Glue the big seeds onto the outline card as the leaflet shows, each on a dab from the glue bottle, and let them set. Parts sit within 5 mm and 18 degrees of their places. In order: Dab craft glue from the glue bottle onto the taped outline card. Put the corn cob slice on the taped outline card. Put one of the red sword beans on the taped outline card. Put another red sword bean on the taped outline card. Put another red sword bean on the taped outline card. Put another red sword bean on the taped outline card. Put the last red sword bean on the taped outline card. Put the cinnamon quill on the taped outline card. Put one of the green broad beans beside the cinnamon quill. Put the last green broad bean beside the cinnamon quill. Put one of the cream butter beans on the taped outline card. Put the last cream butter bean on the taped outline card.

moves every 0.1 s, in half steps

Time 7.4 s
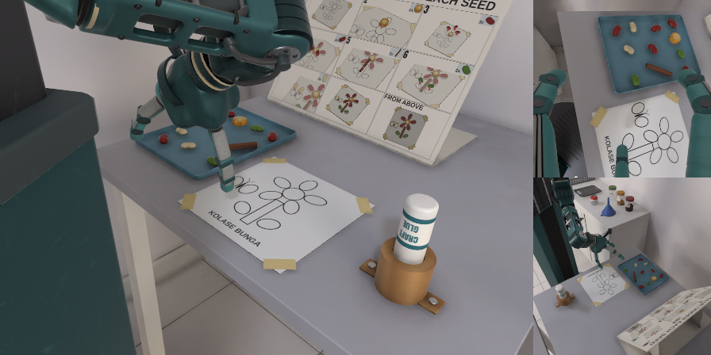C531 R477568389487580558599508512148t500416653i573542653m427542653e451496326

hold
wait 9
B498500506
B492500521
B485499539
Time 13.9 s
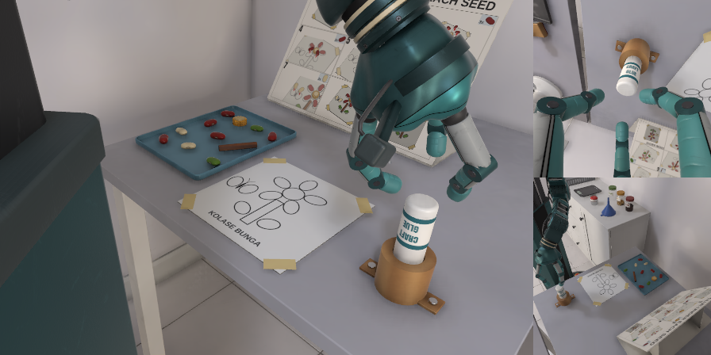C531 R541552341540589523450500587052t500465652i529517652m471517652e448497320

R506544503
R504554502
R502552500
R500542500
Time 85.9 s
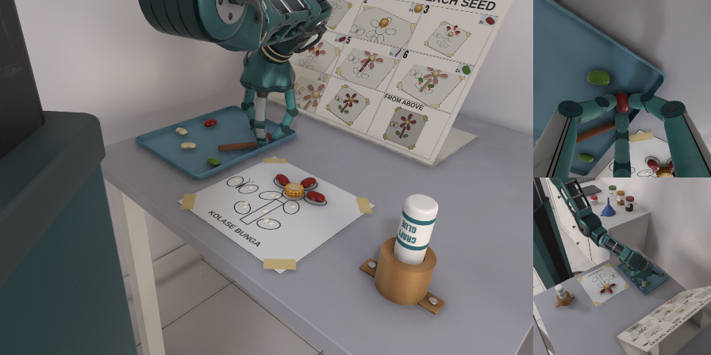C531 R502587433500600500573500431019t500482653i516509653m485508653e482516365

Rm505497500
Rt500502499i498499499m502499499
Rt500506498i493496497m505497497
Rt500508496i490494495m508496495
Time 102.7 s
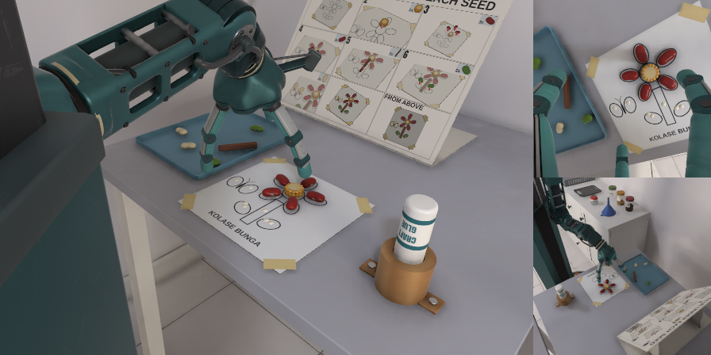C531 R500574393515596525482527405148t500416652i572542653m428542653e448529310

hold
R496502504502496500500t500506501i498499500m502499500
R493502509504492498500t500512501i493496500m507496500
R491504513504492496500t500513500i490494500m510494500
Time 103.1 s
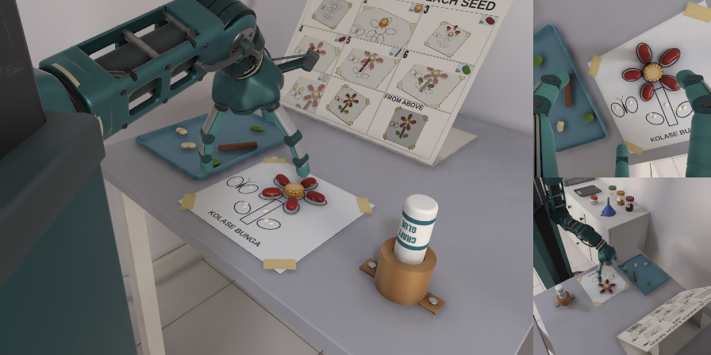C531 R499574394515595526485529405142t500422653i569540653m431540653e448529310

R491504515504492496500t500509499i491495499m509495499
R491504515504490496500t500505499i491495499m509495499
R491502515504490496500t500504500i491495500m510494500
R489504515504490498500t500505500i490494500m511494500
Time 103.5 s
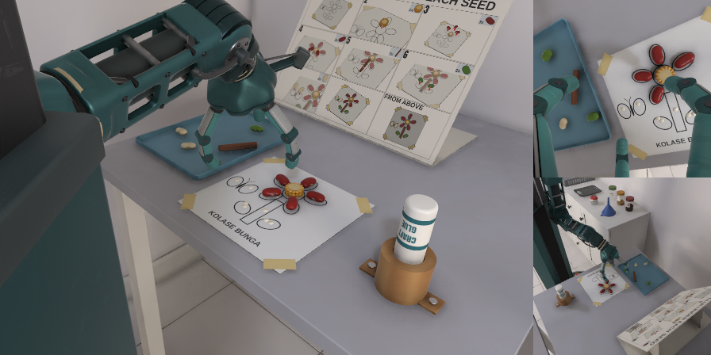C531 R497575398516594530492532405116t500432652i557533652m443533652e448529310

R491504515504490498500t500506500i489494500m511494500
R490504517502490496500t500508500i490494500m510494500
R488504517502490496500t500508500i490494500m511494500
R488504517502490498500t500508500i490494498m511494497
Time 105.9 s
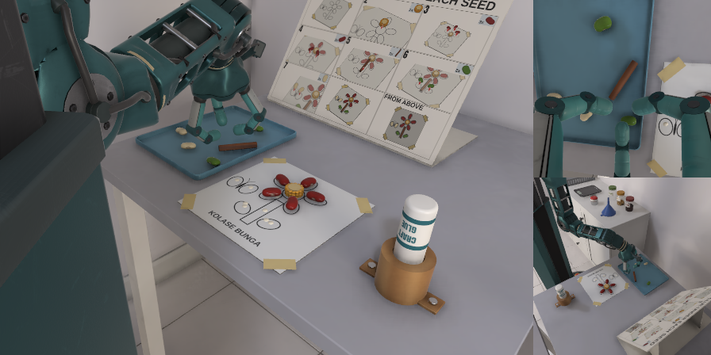C531 R485580418507597524532520407027t500478637i519511637m481511637e460531327

hold
hold
R503514510486504505500
R506530521471506510500
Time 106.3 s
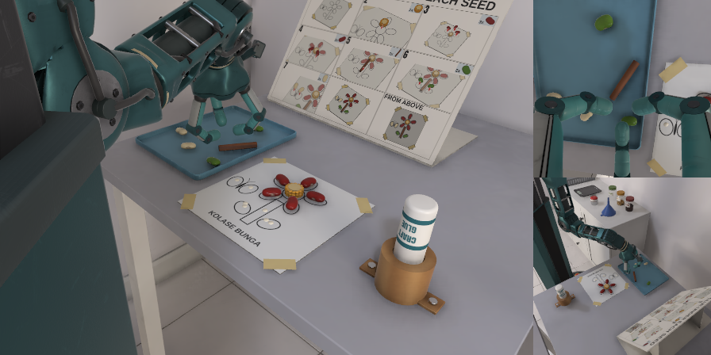C531 R484580418506597522532519407027t500478637i519511637m481511637e461531330

R508542525469506509500
R506546519475504508500
R503536510486502505500
R502524504494502503500
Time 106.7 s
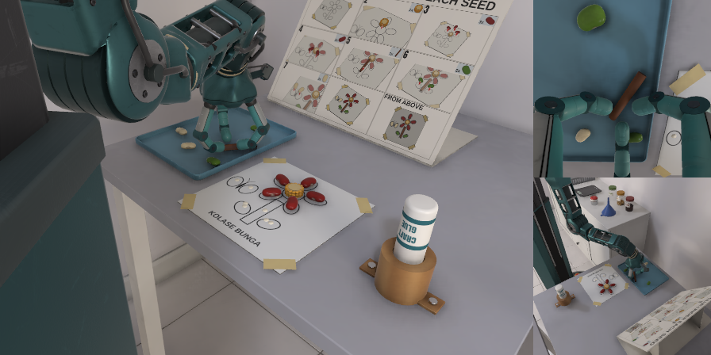C531 R486589422500600501528501404027t500478637i519511637m481511637e466528343

R498514504
R497506508500500500500
R497506510
R497506508
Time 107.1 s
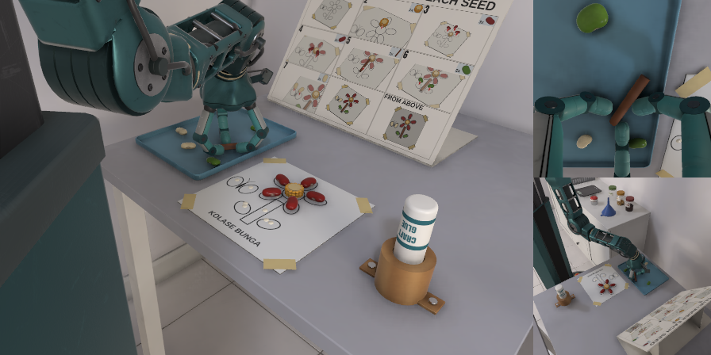C531 R485591423500600500527500404027t500478637i519511636m481511637e466528345

R500504504
Rm499500500
hold
Rt500499500
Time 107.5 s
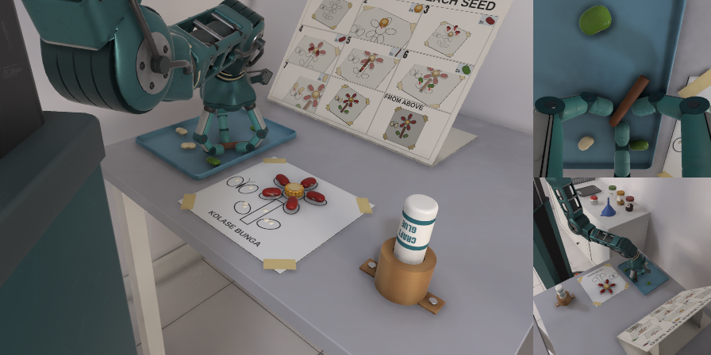C531 R485592424500600500527500404026t500479636i519511636m481511636e466528345

Rt500502500i498499500m502499500
Rt500505500i496498500m504498500
hold
Rt500504500i496498500m504498500
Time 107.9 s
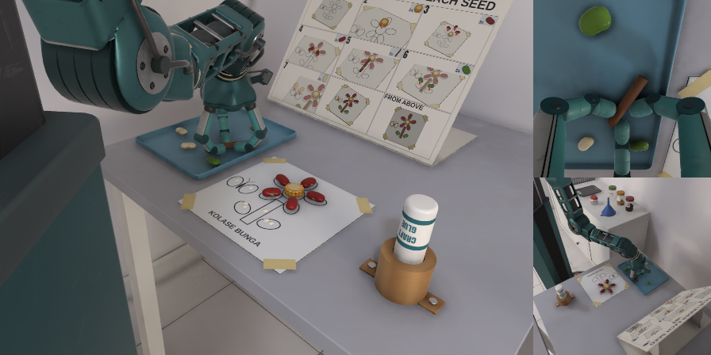C531 R485592424500600500527500404019t500483636i516509636m484509636e467528345

Rt500503500i496498500m504498500
Rt500498500i496498500m500500501
Ri496498500m499501500
Rt500501500i499500500m501499500
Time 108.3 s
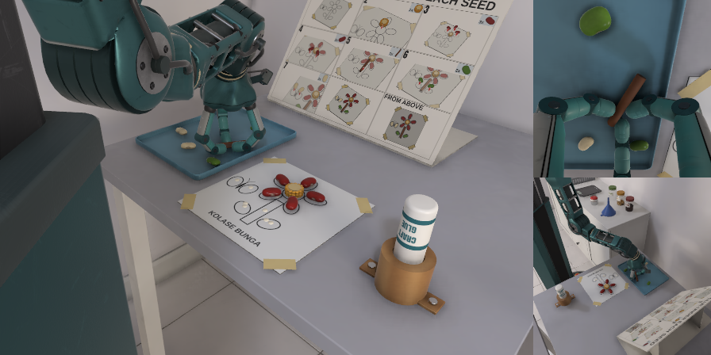C531 R485592424500600500527500404016t500481636i512507636m486508636e467528345

Rt500504498i499499498m504498498
Rt500506497i497498497m506496496
R498500500
R500486498m504497498
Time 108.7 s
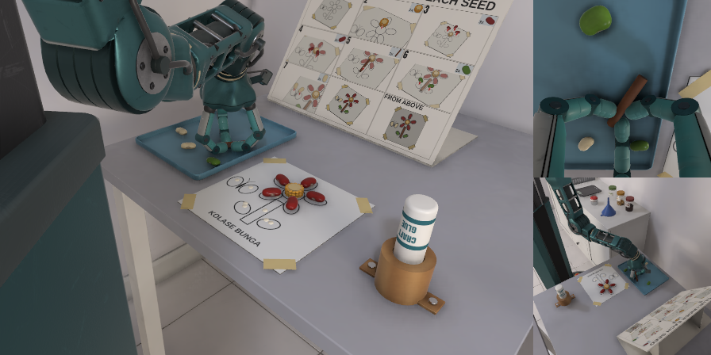C531 R485591424500600500527500404012t500483636i511507635m489506634e466528345

R500466496502498498500i496498498m504498498
R503446486510496495500
R504438472519494492500
R507452461527490490500
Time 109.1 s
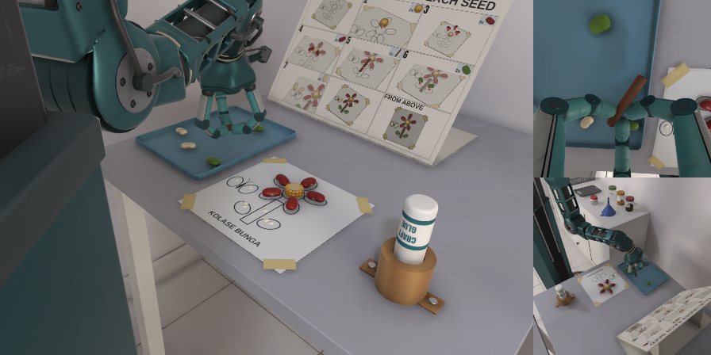C531 R486580420504599510531509405011t500483636i511506635m489506635e464529339

R508472457529488488500
R508488455529488485500
R510498451529488485500
R513502441528486482500
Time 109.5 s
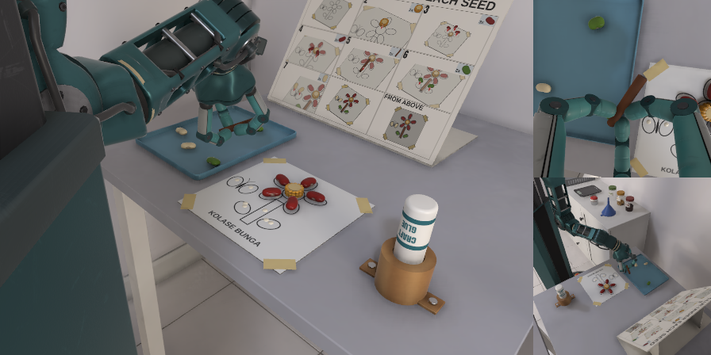C531 R488578410512594532541525412011t500483636i511506635m489506635e457531321

R514502431524484480500
R517500419514482479500
R522500410502478478500
R522504408487476483500
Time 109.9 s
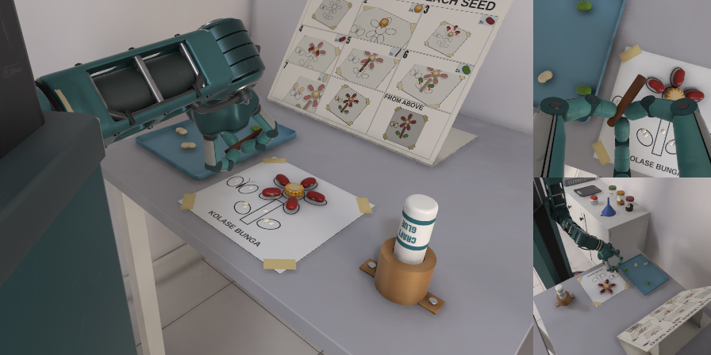C531 R492578393520589542557524422011t500483636i511506635m489506635e444529310

R522506412477478490500
R521508418468480497500
R520510428466482501500
R517510439468484503500
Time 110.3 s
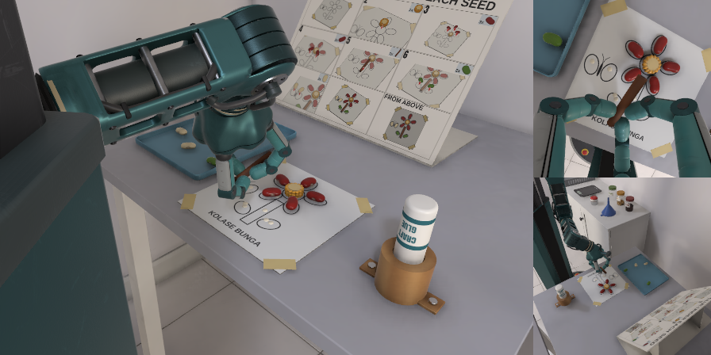C531 R496579378518594529567510427011t500483636i511506635m489506635e442529314

R515508449473486506500
R511504469482492504500
hold
hold
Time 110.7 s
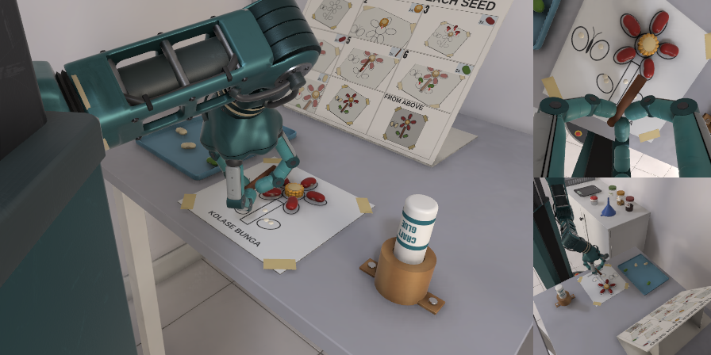C531 R498580371514597518572502431011t500483636i511506635m489506635e445529317

hold
R503518506489502509500
R509536513478504518500
R511544515476506520500
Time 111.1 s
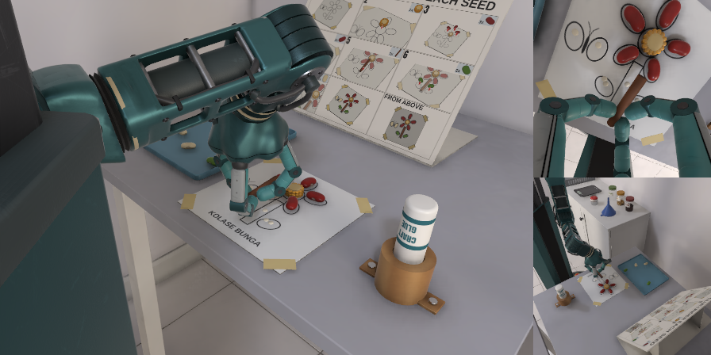C531 R499585372506600507570501429011t500483636i511506635m489506635e450530319

R507544511480504516500
R503536506489502509500
R500526500
R498512498
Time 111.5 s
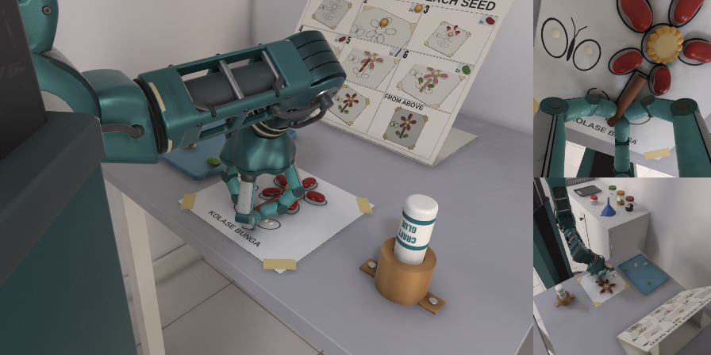C531 R499592373500600500569500428011t500483636i511506635m489506635e457531323

hold
R500502500
hold
hold
R500500500t500502499i500500499m500500499
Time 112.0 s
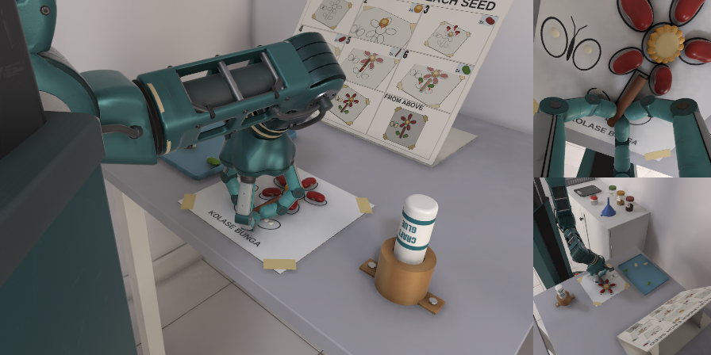C531 R499592373500600500569500428011t500483636i511506635m489506634e457531323

Rt500499500i504502501m496502501
Rt500496501i507504502m493504502
Rt500496501i507504502m493504502
Rt500496501i506503501m494503501
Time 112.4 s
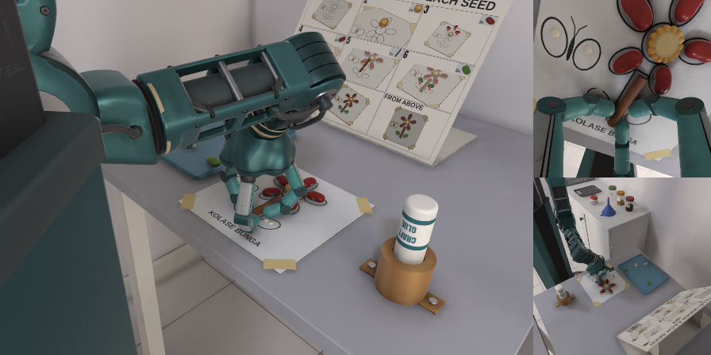C531 R499592373500600500569500428021t500480636i516509636m484509636e457531323

Rt500497501
Rm498501501
Rt500498501i502501501
R500500500
hold
R500498500
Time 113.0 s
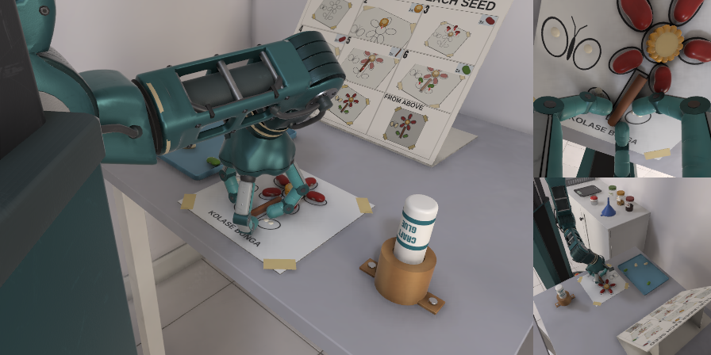C531 R499592373500600500569500428028t500477637i519511637m481511636e457531323

R500492500
R500478502t500501500i499500500
R498462504504498498500m501500500
R493444509513492493500
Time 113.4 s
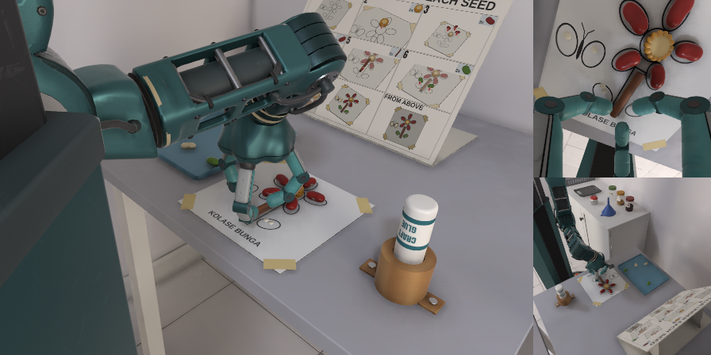C531 R499587373501600501570500428028t500478637i519511637m481511637e456531323

R486438517519486488500
R482452523523482484500
R480476524528482482500
R481492528528480480500
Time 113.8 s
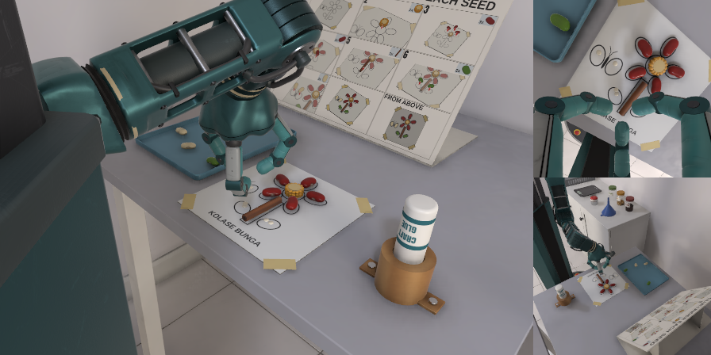C531 R496578378510598519578504437027t500478637i519511637m481511637e450530318

R481498532526478480500
R477500536524476480500
R472500540520472482500
R470500548511468485500
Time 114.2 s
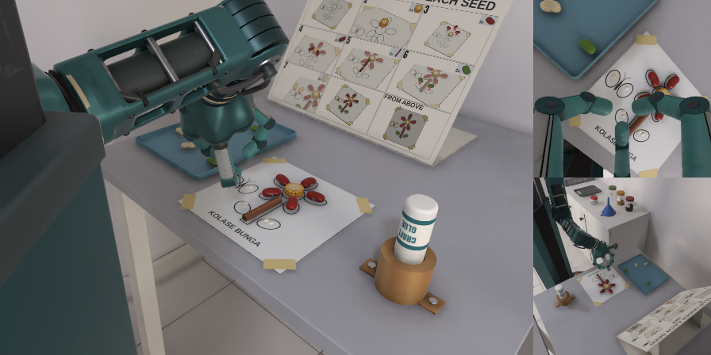C531 R490577387519590539590500455027t500478637i519511637m481511637e446529313

R467502553505464488500
R469502556495464492500
R469504556486464495500
R471506554480466500500
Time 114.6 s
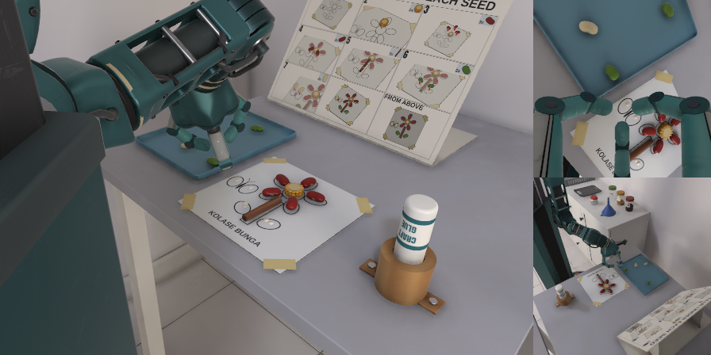C531 R483578399514591538598493480027t500478637i519511637m481511637e454531318

R472506550478470502500
R476506546476472504500
R478506540476474504500
R488504525484484505500
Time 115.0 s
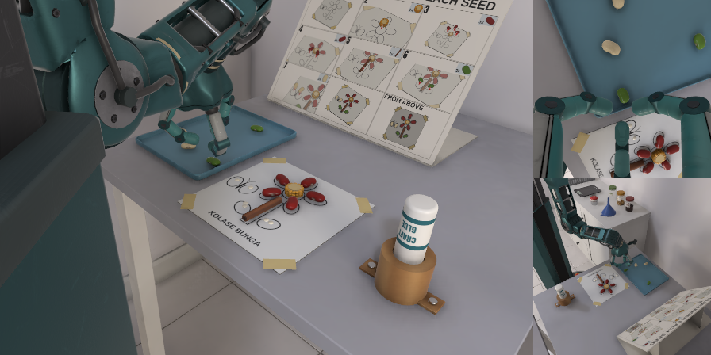C531 R478580408506597524600493501027t500478637i519511637m481511637e463530333

hold
hold
hold
hold
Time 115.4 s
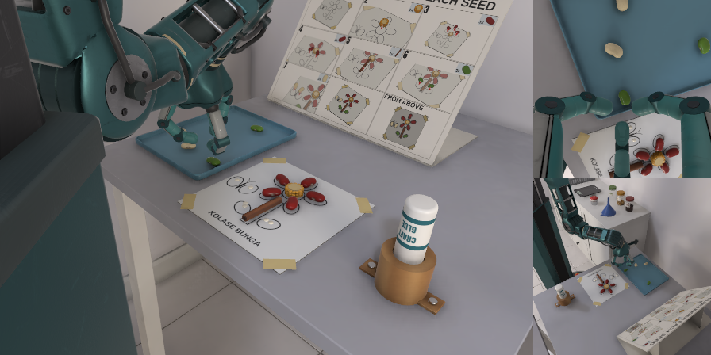C531 R478580408505597523600494502027t500478637i519511637m481511637e464530336

R503512508486500503500t500499500i501501500m498501500
R505524514471500506500
R507534517469502507500
R505538512475502508500
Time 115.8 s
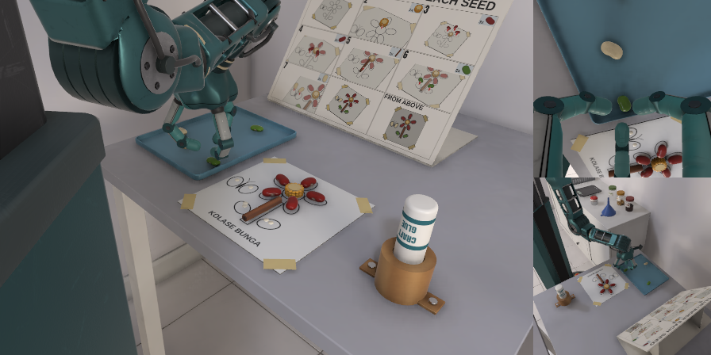C531 R479585410501600505600499502029t500477637i520512637m480512637e468528345

R501532506484500505500
R500522502
R497514506
R493508511
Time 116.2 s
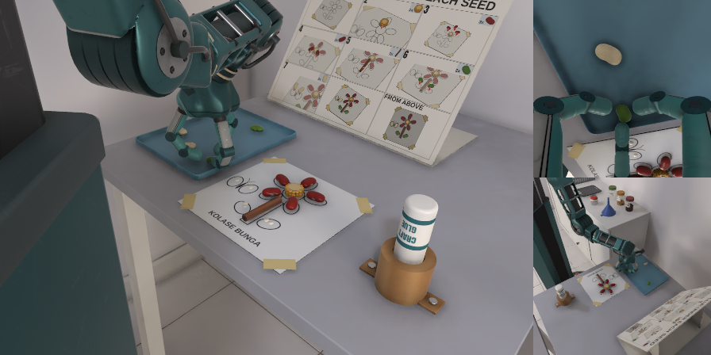C531 R478590411500600500600500502030t500477637i520512637m480512637e470526351

R491506513
R491506515
R491506515
R493506515
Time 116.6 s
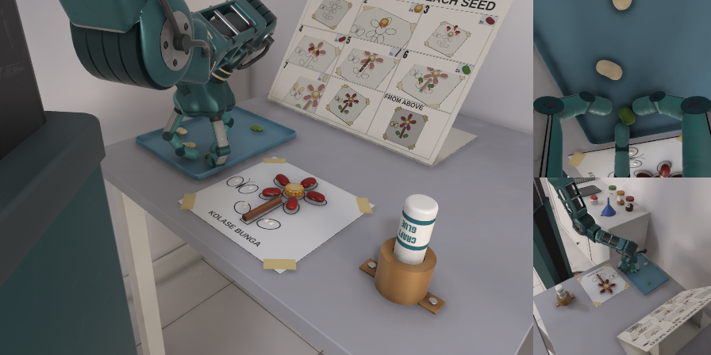C531 R477591414500600500600500502029t500477637i520512637m480512636e470525353

R493506511
R493506509m501499500
R495506506
Rm501499500
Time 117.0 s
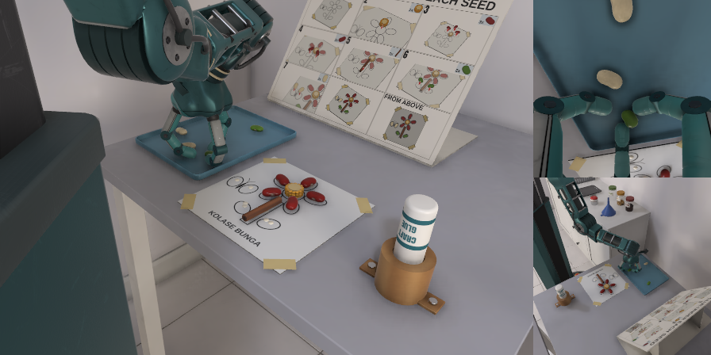C531 R475591416500600500600500502029t500477636i520511636m480512636e470524355

hold
Rt500499500
hold
R504498500
R506496501
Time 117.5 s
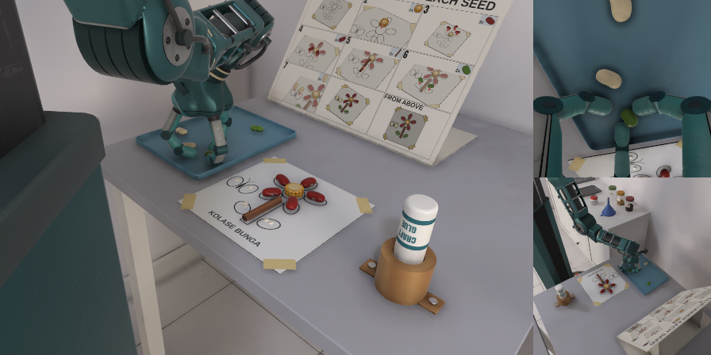C531 R476591416500600500600500502029t500477636i520511636m480511636e470524355

R510496499
R512498499
R508504499m499500500
R502506500
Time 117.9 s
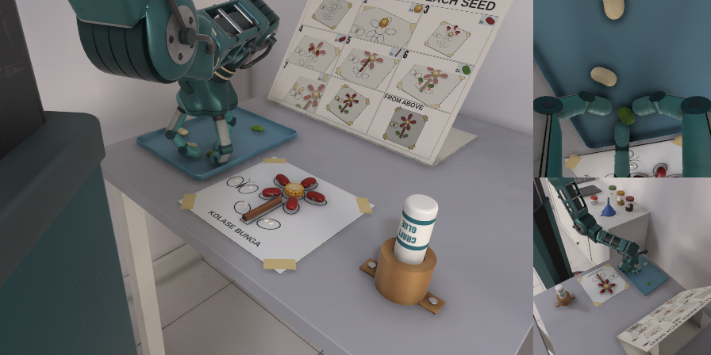C531 R478591416500600500600500502029t500477636i520512637m481511636e471524355

R500506500
hold
hold
Rm498501501
hold
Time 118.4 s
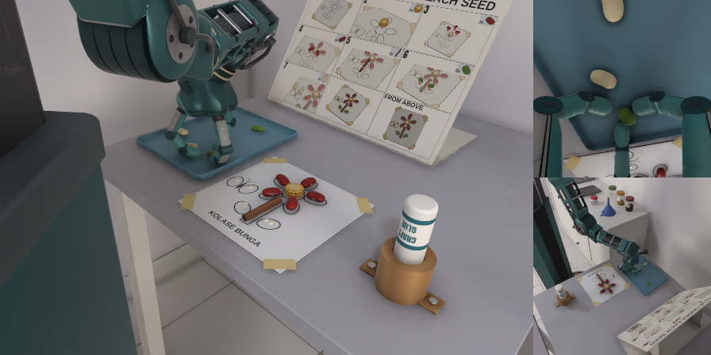C531 R478591416500600500600500502029t500477636i520511636m481511636e471524356

Rt500503500i498499500m501500501
Rt500505500i496498500m503498501
hold
Rt500504500i496498500m504498500
Rt500503500i496498500m504498500
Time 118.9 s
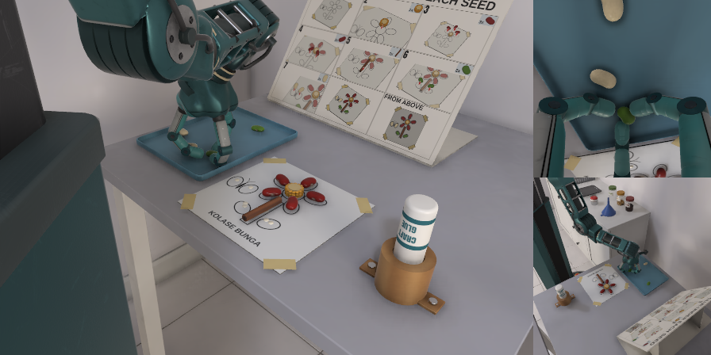C531 R478591416500600500600500502021t500482636i517510636m483510636e471524355

Rt500503500i501500500m499500500
Rt500504500
Rt500504500
Rt500504500
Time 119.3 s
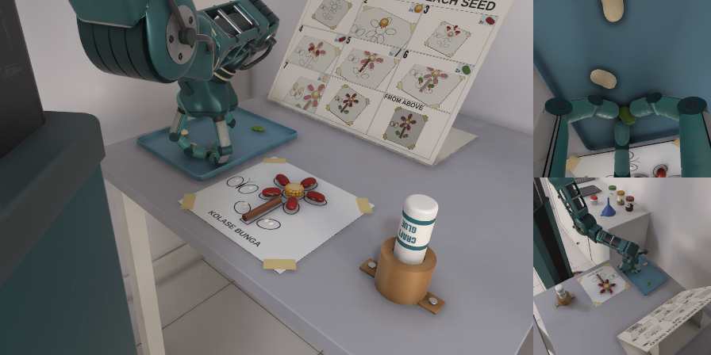C531 R478592416500600501600500502019t500487636i517510636m483510636e471524355

Rt500499499i498499499m502499499
Rt500500498i494497497m505497497
Rt500501498i493496496m507496496
R500498500i494497497m505497497
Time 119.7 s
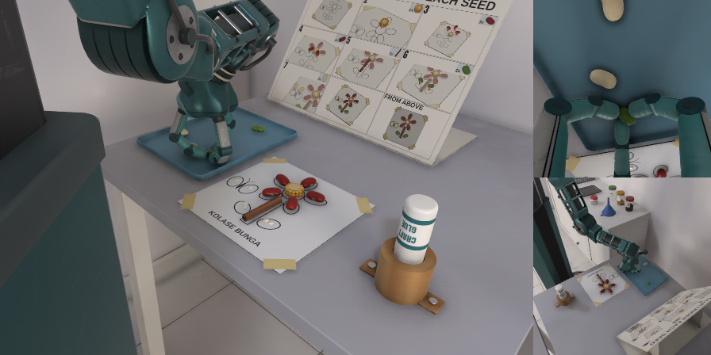C531 R478592416500600500600500502016t500487635i516509635m485509635e471524355

R500484498t500502499
R500466496502502498500
R505446488512506497500
R506438478521510494500
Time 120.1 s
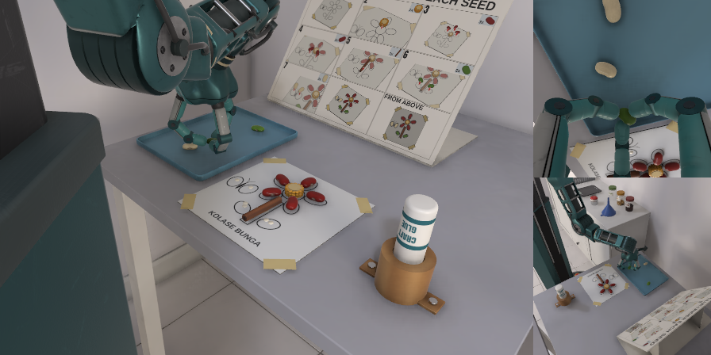C531 R478583414501600506600499499016t500487635i516509635m485509635e470526352

R509452469527514492500
R509474465531516493500
R511490463533516495500
R511498463533518495500
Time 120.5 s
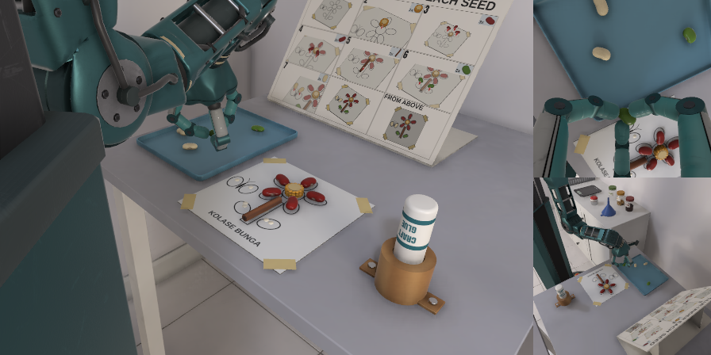C531 R480578408507597525599496489016t500487635i516509635m485509635e463530334

R514500457533520495500
R516500451528522496500
R519500441520528500500
R522500434512532503500
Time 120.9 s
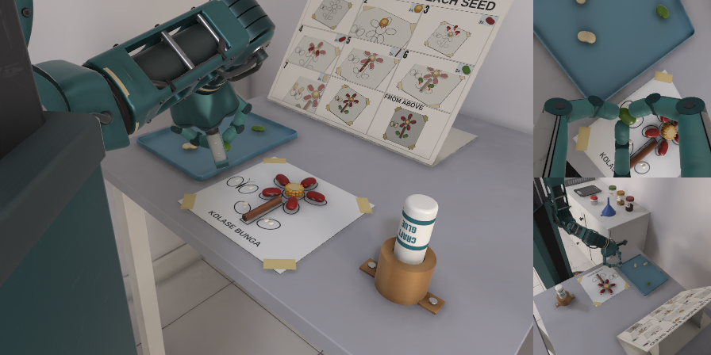C531 R485578397515589542595499468016t500487635i516509635m485509635e453530317

R522504432501532508500
R524506438491532511500
R521508444483530515500
R521508448479528514500
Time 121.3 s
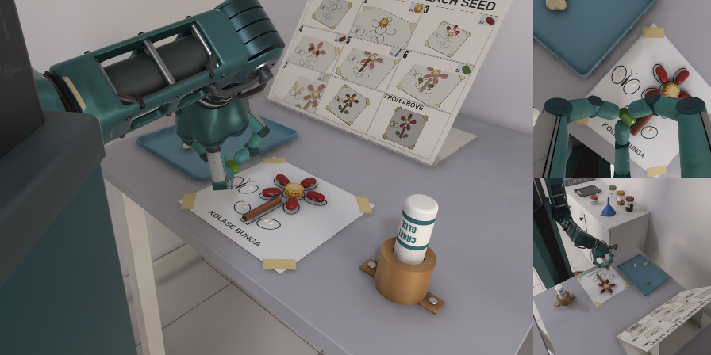C531 R489579383515593532585504448016t500487635i516509635m485509635e445529313

R520508454477524514500
R517508461479522512500
R510504477485514509500
R503502490t500501500
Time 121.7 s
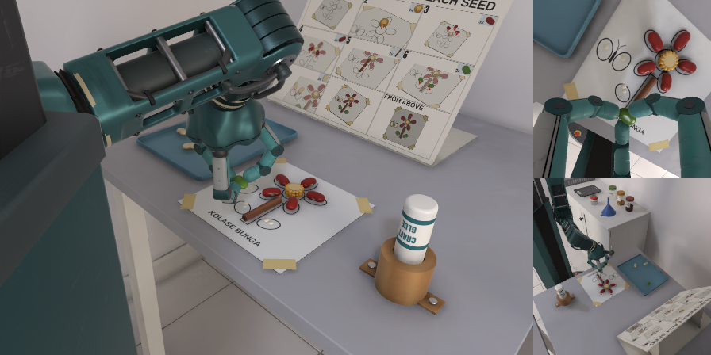C531 R492580376511598519577503437016t500487635i516509635m485509635e446530315

hold
hold
R499510508494510501500
R501520514487520507500
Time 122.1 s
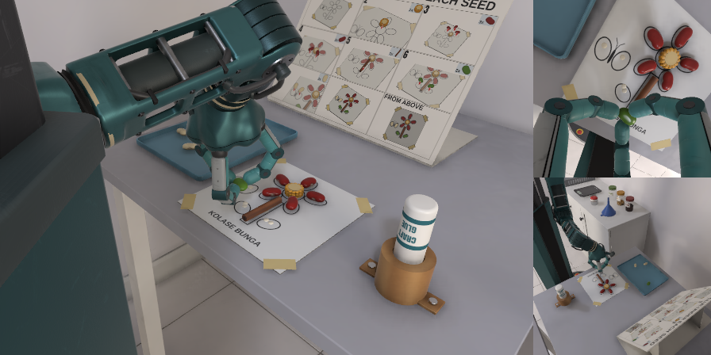C531 R492582377511598515574502433016t500487635i516509635m485509635e447530315

R502528518485526509500
R505530516485526507500
R503534512488520505500
R503534510492514503500
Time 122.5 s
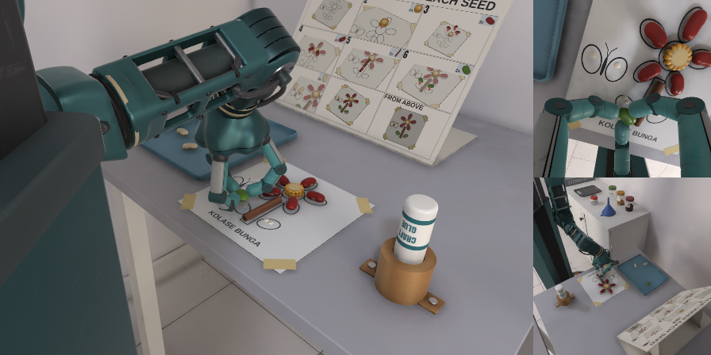C531 R493588379508600504563498423016t500487635i516509635m485509635e452530318

R501528506494510501500
R500518502
R500510500m504498498
hold
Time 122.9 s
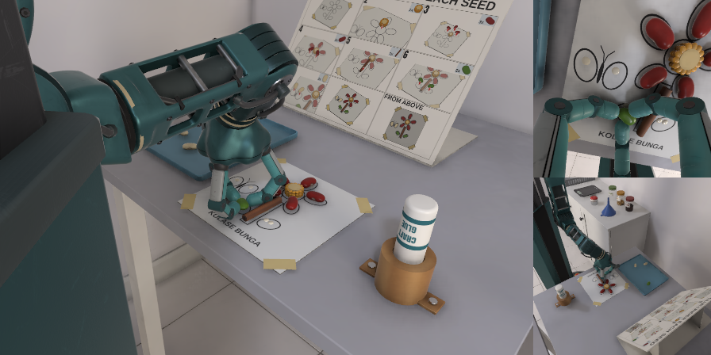C531 R493592380507600501560496420016t500487635i516509635m485509635e453531319

hold
Ri496498497m503499498
R500500500500500502500i498499499m501499499
Rt500499500i501500500m499500500
R500498500t500498500i501501500
